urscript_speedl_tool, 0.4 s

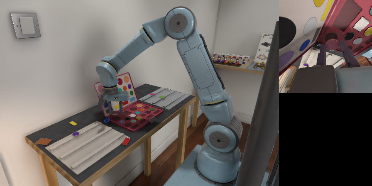R -128 392 745, 1 100 0, 100 0 2, 35. Camera 441, 0 38 92, 100 1 0

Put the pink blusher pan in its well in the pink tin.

speedl(in_tool([-0.001, -0.002, 0.012, 0.00, 0.00, 0.00]), a=5)
rq_move(137)
